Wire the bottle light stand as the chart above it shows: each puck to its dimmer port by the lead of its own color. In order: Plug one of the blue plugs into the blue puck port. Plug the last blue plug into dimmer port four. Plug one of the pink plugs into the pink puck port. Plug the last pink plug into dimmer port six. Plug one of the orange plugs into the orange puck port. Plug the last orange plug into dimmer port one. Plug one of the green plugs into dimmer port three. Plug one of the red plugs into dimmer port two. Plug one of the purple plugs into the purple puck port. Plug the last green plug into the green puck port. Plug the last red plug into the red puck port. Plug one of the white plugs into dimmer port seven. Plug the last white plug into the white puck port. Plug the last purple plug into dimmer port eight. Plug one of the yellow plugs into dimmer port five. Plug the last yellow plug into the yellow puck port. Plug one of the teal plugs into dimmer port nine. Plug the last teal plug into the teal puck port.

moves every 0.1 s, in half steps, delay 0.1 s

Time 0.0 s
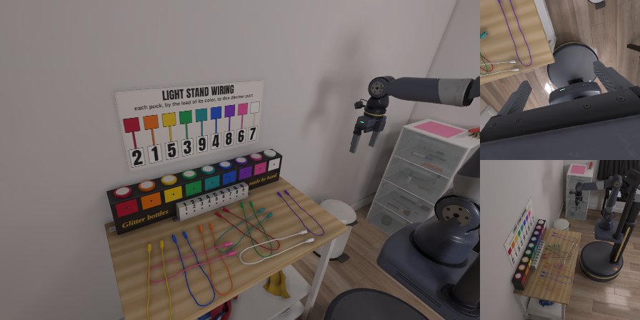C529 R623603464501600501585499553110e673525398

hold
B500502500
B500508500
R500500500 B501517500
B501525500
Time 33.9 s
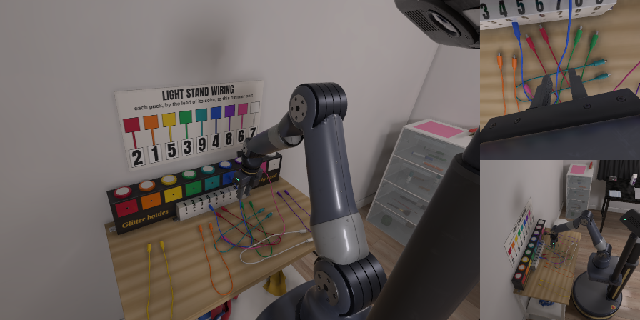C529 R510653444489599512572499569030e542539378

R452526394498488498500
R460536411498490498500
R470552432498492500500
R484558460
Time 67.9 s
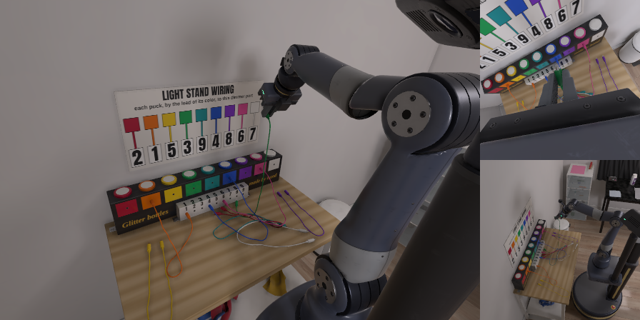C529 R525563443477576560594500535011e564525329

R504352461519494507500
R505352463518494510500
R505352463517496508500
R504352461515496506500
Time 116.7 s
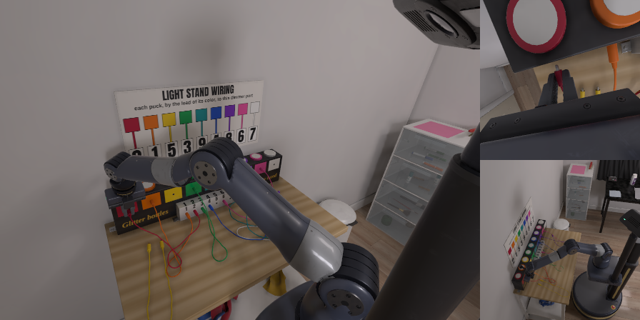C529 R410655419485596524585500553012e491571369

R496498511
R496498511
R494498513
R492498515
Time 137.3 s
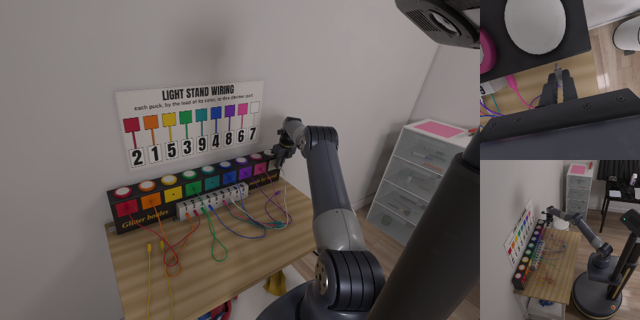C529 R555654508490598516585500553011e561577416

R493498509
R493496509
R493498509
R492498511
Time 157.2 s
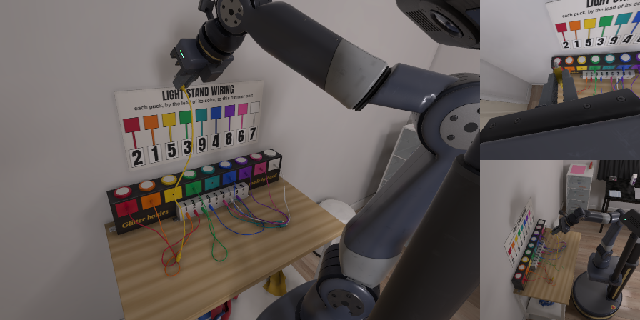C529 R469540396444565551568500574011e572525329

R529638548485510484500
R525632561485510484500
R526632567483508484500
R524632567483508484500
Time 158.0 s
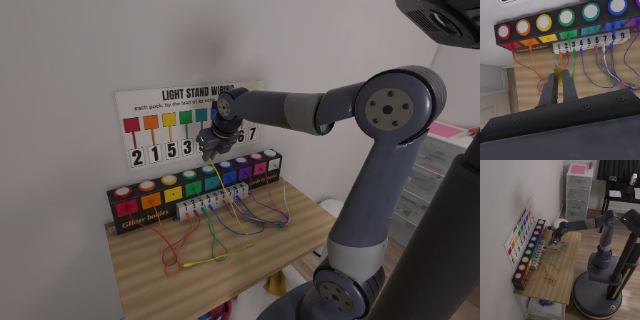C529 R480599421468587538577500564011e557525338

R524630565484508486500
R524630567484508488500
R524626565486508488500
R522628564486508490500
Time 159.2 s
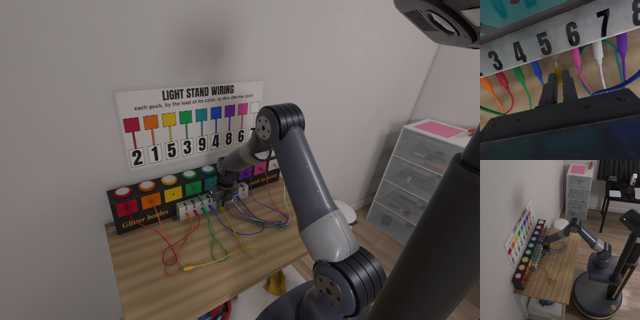C529 R489674453489598517585500553011e527555392

hold
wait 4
R500496498
hold
hold
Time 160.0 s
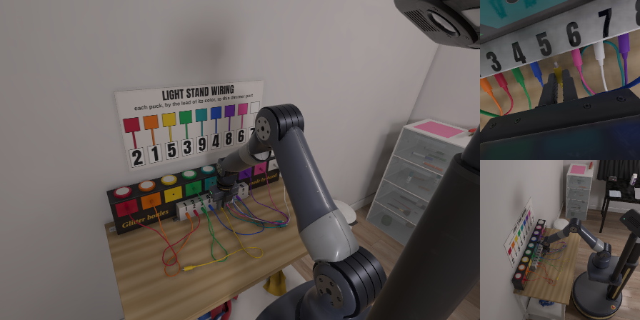C529 R489674453489598517585500553011e526556392

hold
R499500504
R497502509
R496502511
R495500509
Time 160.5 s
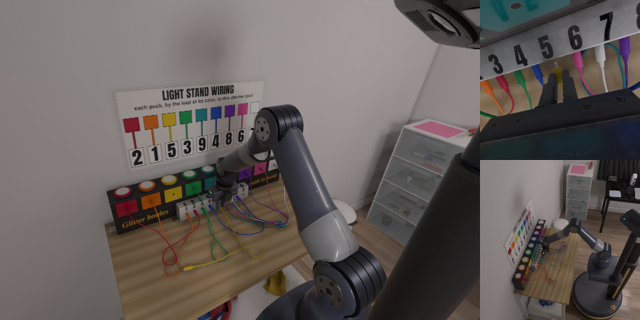C529 R489674454489598517585500553011e526557393

R495498509
R495498509
R494498511
R492498513
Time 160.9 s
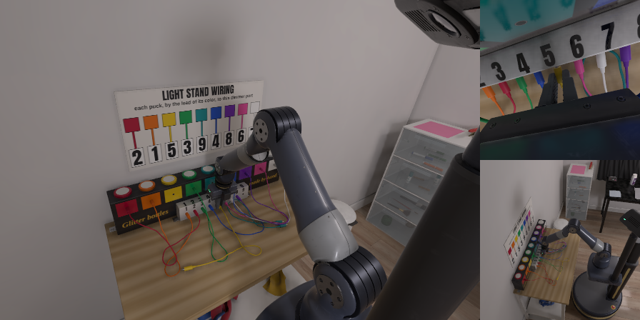C529 R488675456489598517585500553011e525558394

R490500516
R489500518
hold
hold
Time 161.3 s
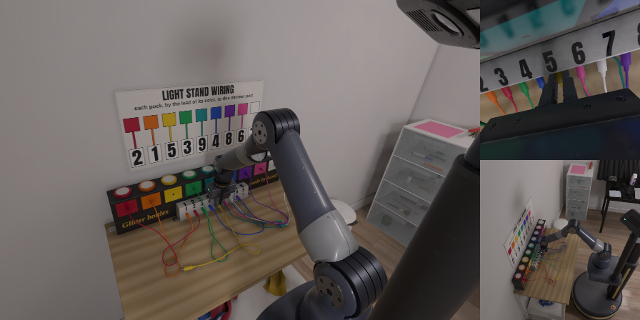C529 R487675458490598516585500553011e525560395

R499500504
R502500498
hold
hold
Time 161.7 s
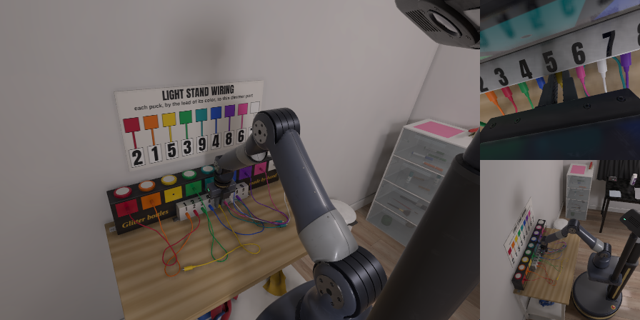C529 R487675458489598517585500553011e525559395

R502498498500500500512
hold
hold
hold
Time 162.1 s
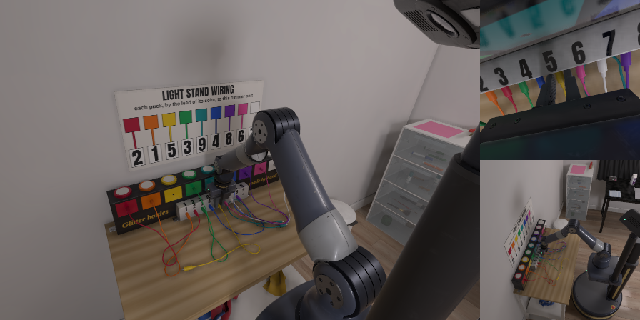C529 R487675457489598517585500553022e525559394

R502496498
R504482497
R505464493500498500507
R512442484
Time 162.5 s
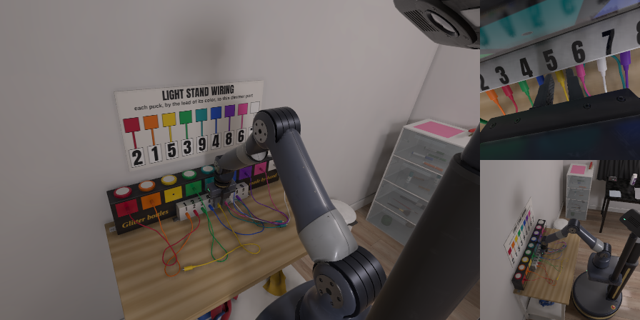C529 R487673457489598517585500553023e525558394

R522430468
R534444444500496500500
R543468421500488500500
R524490403500468500500
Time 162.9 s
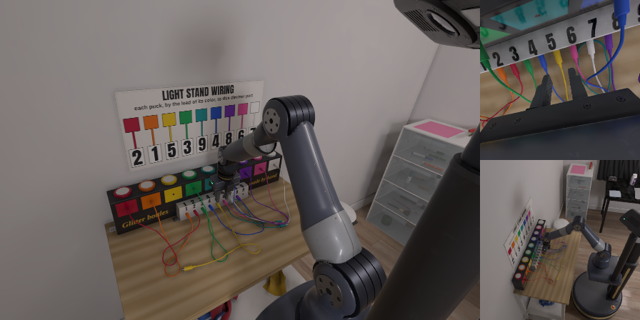C529 R491661450489598517584500555030e531547385

R499502387500448500500
R473510385500432500500
R453514390500422500500
R446514393500418500500
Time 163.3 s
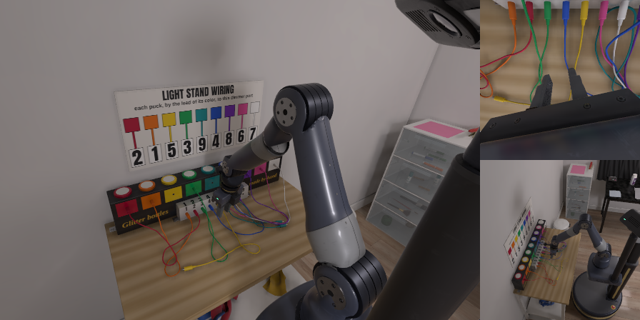C529 R491661427483598513559500581030e533539374

R441516389498416500500
R444516393498420500500
R444516393498424500500
R449518404498438502500
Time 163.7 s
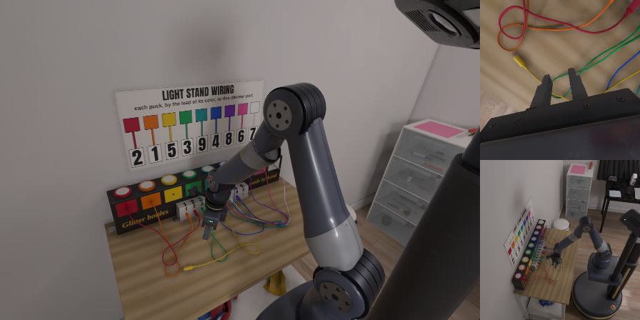C529 R478664403480598501500499600030e527539367

R457520417498454502500
R472522448500476500500
R484524472500492500500
R494516489
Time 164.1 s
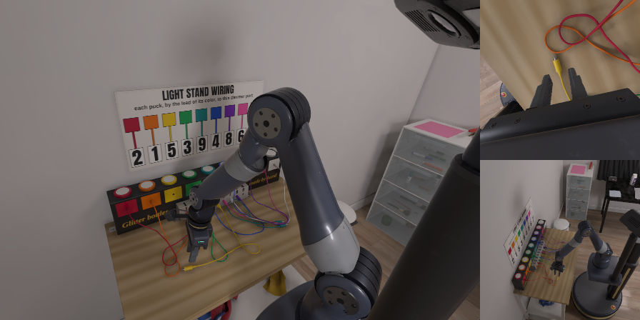C529 R469669386481598494466499594030e519541363

hold
hold
hold
hold
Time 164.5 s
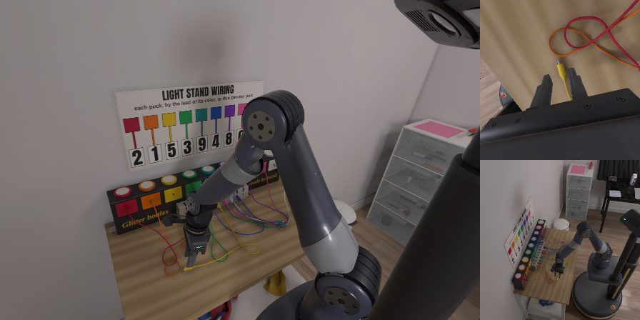C529 R468671385481598493465500594030e518542363

hold
R500500502
hold
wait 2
R502508500
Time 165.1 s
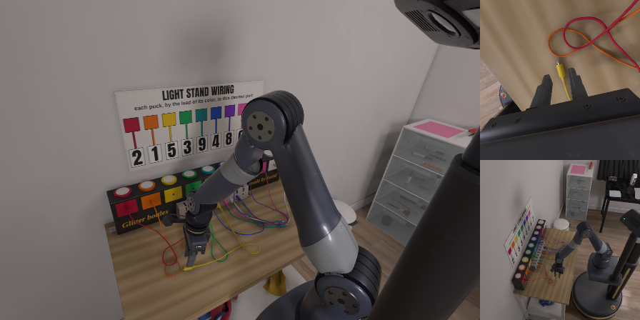C529 R468671385481598493465500594030e517542363

R500520500500502500500
R500530500500504500500
R498534500
R500530500
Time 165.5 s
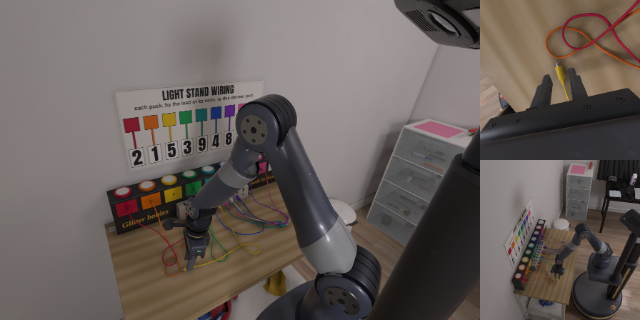C529 R468676385481598493467500594030e515545365

R502522500
R502510500
R502504500
hold
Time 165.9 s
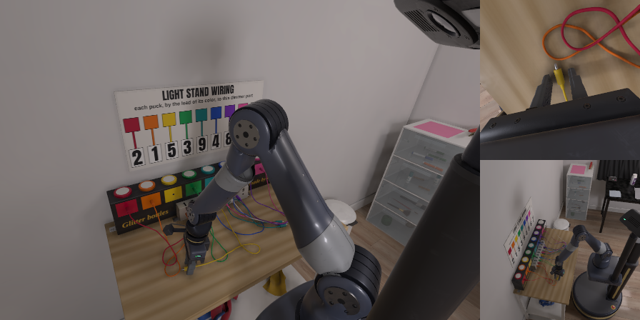C529 R467680385481598493467500594030e512548367

R502498500500502500470
hold
hold
hold
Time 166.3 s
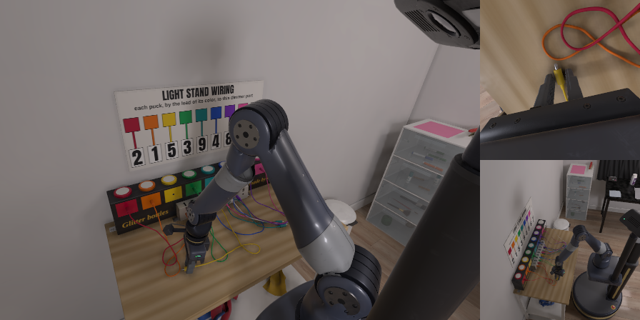C529 R467680385481598494468500595017e511548367

hold
hold
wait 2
R504484499
R504464499
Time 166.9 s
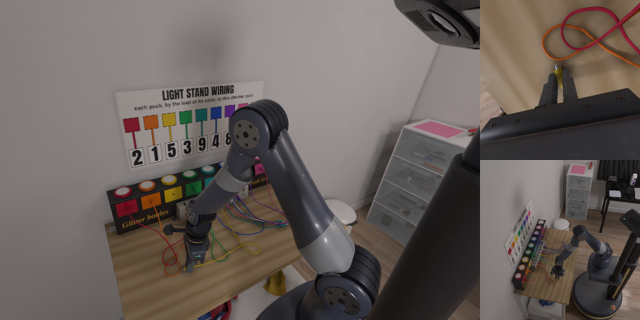C529 R467680385481598494467500595011e511548367

R503444504500510500500
R498432516498524500500
R488430542498542500500
R480434568500558500500
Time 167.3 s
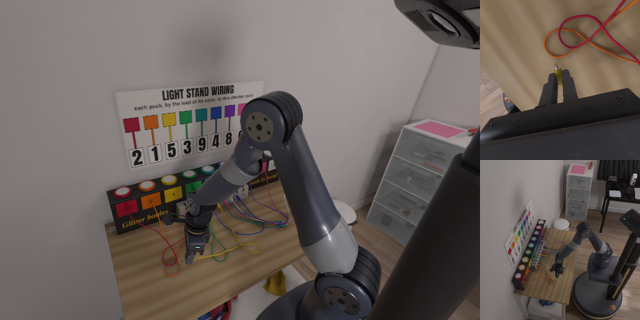C529 R467670386480598495476500597011e518542363

R474446585500570500500
R472454595500578500500
R470460599500582500500
R470462597502580500500
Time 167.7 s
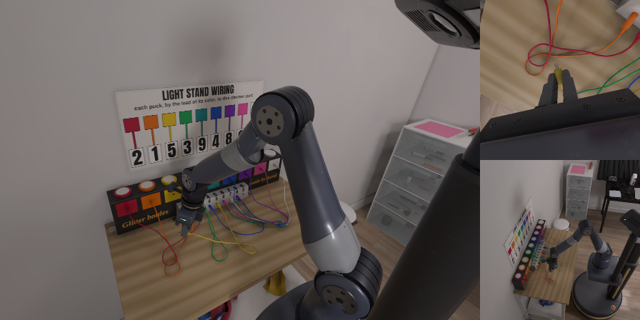C529 R462657404480598505527501596011e522540364

R468468600502578500500
R465476602500574500500
R463494592500554500500
R463508578500532500500
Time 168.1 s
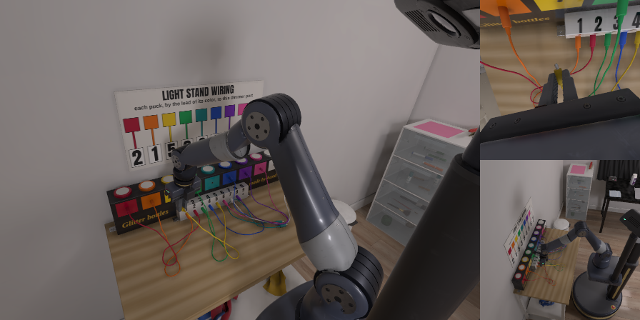C529 R455650426487598515575500566011e517546371

R471514553502514502500
R481514533
R492508515
hold
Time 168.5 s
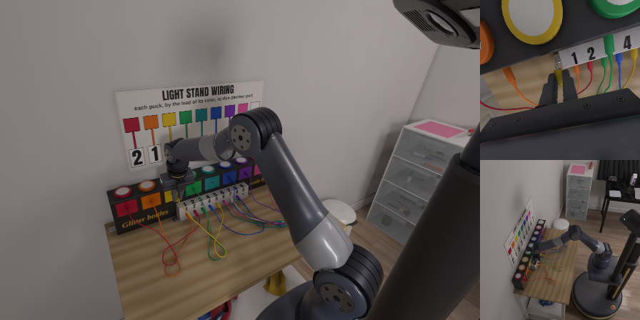C529 R448653439489598518585500553011e511556379

hold
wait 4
R502496498
hold
hold
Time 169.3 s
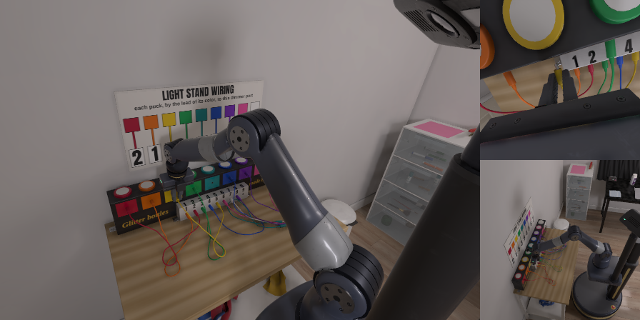C529 R448654440489598518585500553011e510556379

hold
R499500504
R495502509
R496502511
R496500511
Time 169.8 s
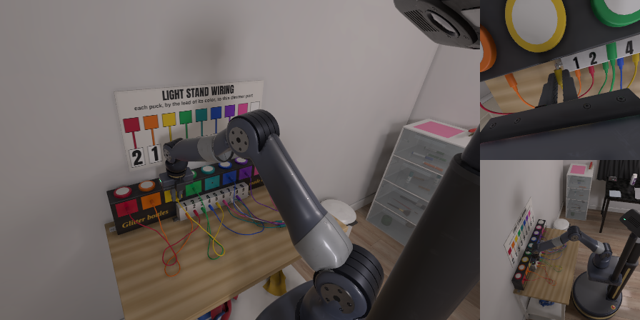C529 R447654441489598518585500553011e510557380

R496498511
R495498509
R496498511
R494498513
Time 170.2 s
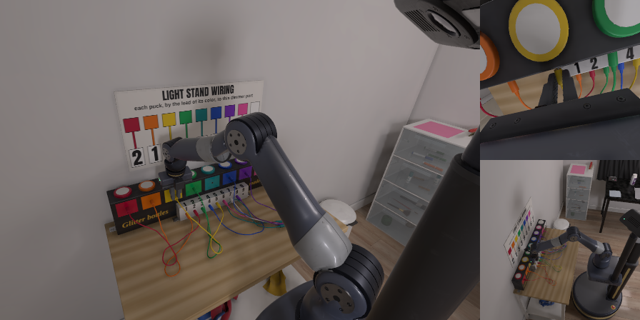C529 R446654443489598517585500553011e509559381

R492498515
R490498518
hold
hold
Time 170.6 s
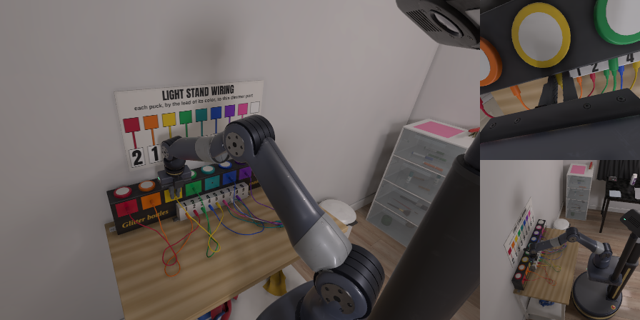C529 R445654444490598516585500553012e508561383

R500498502
R504498497
hold
R506498497
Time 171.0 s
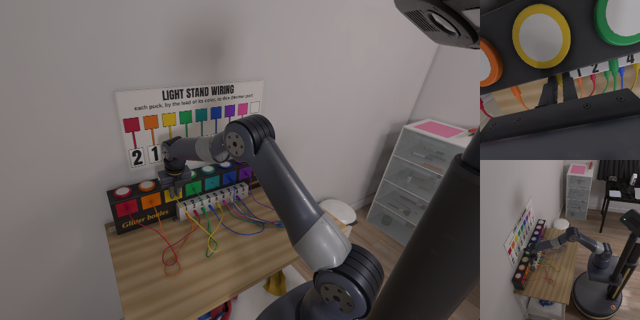C529 R445654444489598518585500553011e508560382

hold
hold
R504498497498502498512
hold
R504498497500500500500
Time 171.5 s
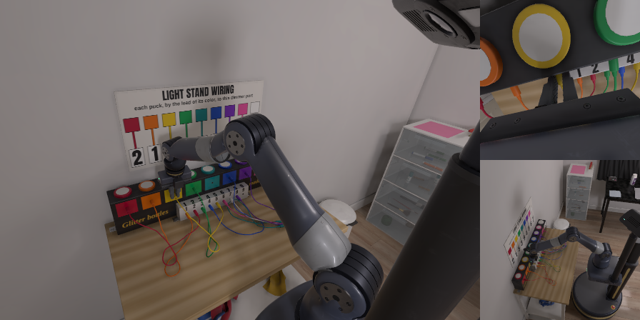C529 R445654444489598518585500553012e508560382

hold
R504488497
R505472495
R523462493500500500513
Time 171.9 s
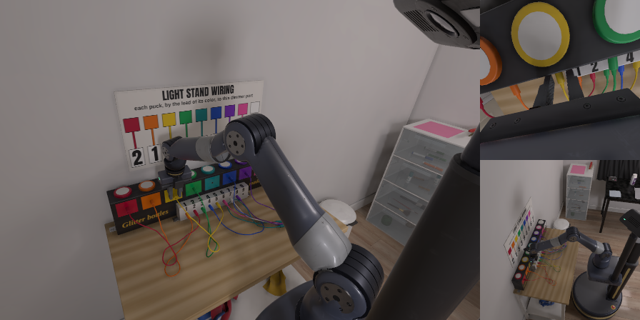C529 R445653444489598518585500553023e509560382

R551462492
R583474498500506500500
R607492500500514500500
R620506502498534500500
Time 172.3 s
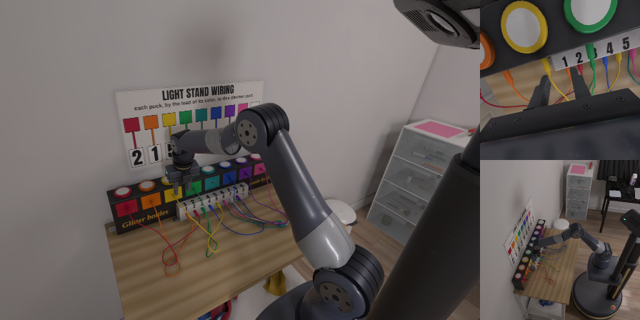C529 R456646443489598518586500552036e516551379

R626512503498560498500
R620514502498578498500
R611512502498586498500
R606512502496588499500
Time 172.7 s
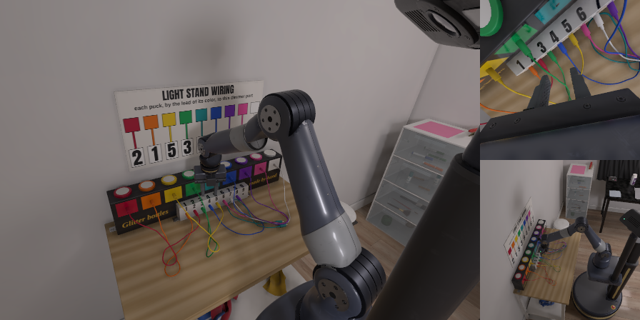C529 R481649443497598519599501514036e527543377

R597510502498586498500
R591510501498586498500
R591510499498588500500
R587510499498586500500
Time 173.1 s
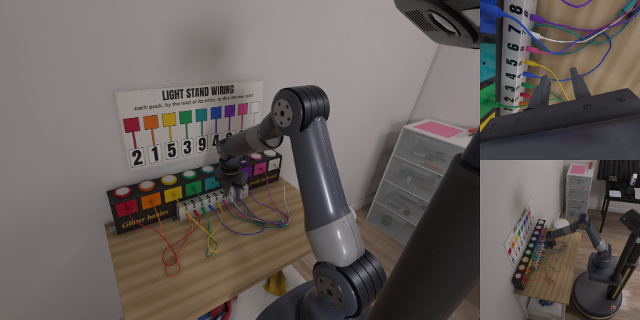C529 R503651443509598515586500449036e534541378

R589510499498586500500
R591512499498586502500
R593512498498586502500
R597514500500588500500
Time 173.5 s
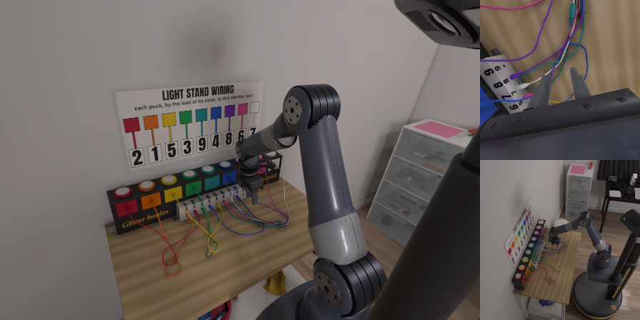C529 R523654443514599506537500407036e541541381

R601520499500588500500
R591534499500578502500
R573552499500564502500
R546556499500544500500
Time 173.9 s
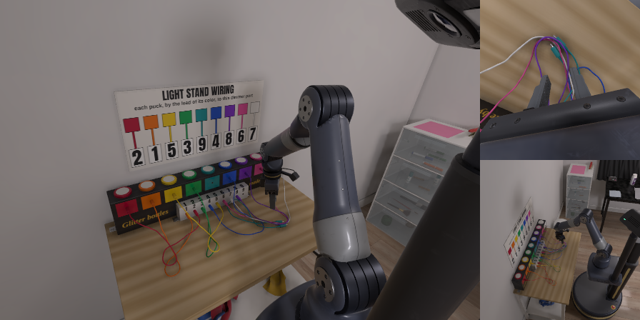C529 R544659443513599496473500404036e550542386

R520548499500520500500
R504532499502506500500
R500514498
hold
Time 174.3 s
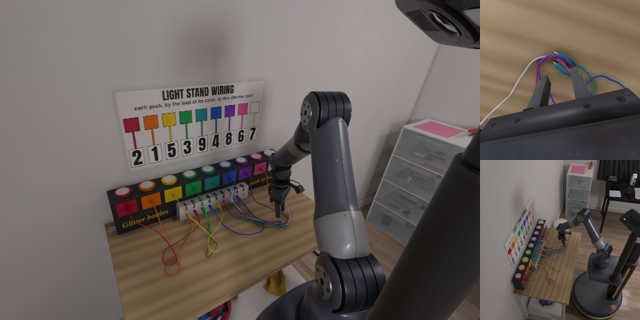C529 R550670442512599493454499411036e552547392

hold
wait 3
R498500500
hold
hold
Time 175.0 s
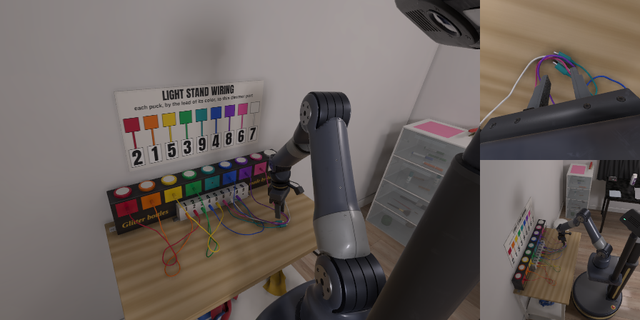C529 R550670442512599494454500411036e552547392

hold
R493500491500494500480
R483500480500484502500
R474500472501472504500
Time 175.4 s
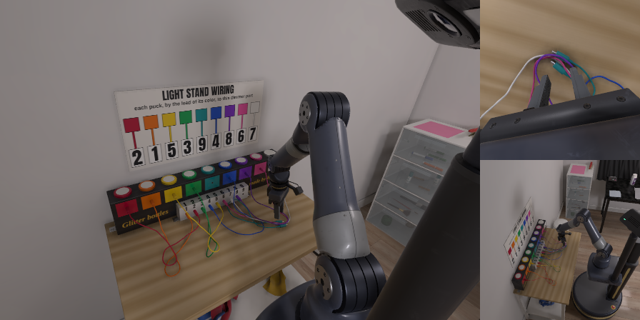C529 R548670441512599494457500410031e551547392

R467502467503462506500
R462508465503456506500
R467514469501460506500
R481528479499470506500
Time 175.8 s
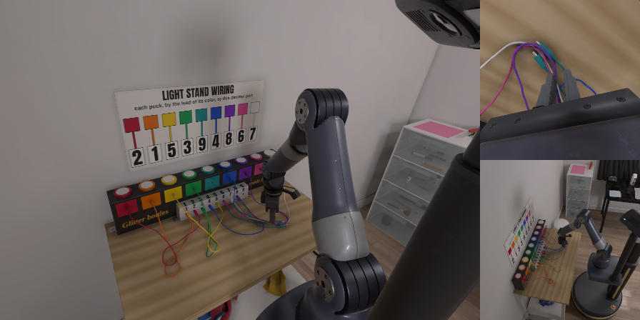C529 R541672434509600499485500401016e548544388

R490540489501480504500
R497538496
R500528498500498502484
R502514498
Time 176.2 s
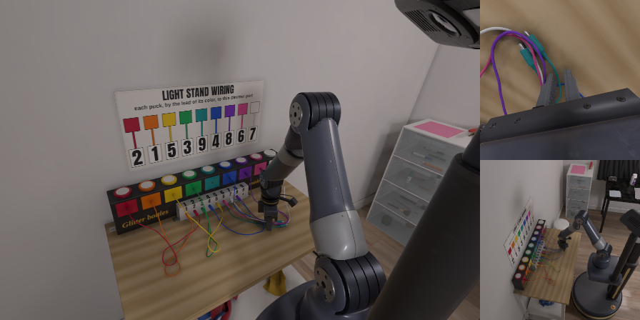C529 R538680432507600500498500400016e546547391

R502504500
hold
hold
hold
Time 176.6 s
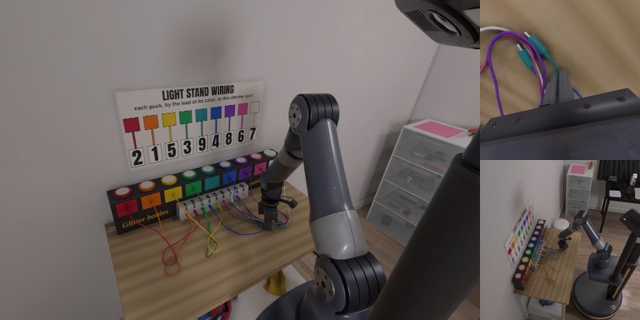C529 R539681432507600500498500400003e545548393

hold
hold
R504498489
R507496479
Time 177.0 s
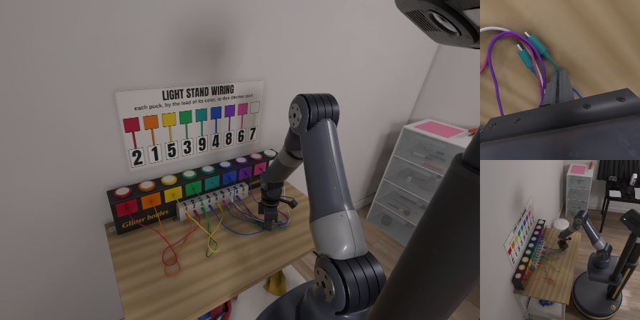C529 R539681432507600500497500400003e546548392

R509494468
R513496464
R511498466
R508500474500500500518
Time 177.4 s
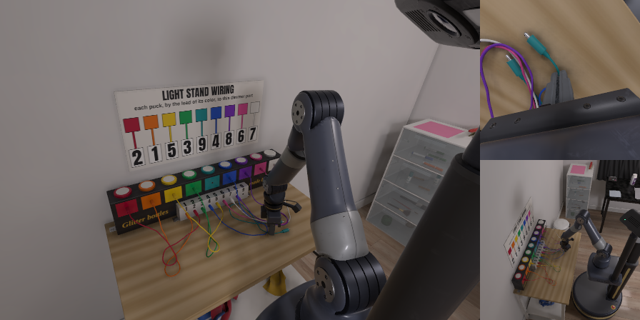C529 R541680425507600500498500400003e546546390

hold
R501500496
hold
R502498500500500500509
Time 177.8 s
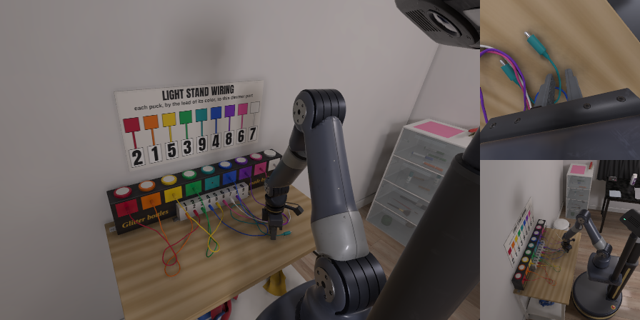C529 R541680423507600500498500400021e547545389

R502484500
R502468500500500498500
R508462501499494496500
R519462503499484492500
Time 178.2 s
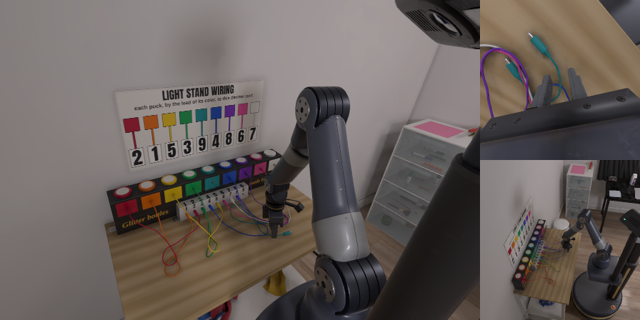C529 R542676423508600500498500400030e547543386

R537474507500476488500
R550484511502470484500
R548492511502474486500
R540496510502482490500
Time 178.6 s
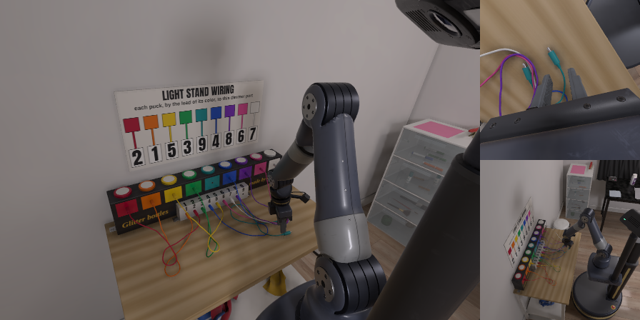C529 R550671425517598503517500401030e550540382

R523498505501490494500
hold
hold
R496500517500504502489
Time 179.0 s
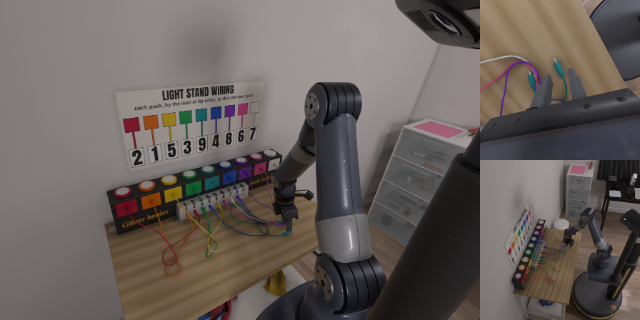C529 R554670426520598504524499403030e551539382

R491500536501508504500
R484502553499512506500
R479502564499516510500
R484502555499514508500
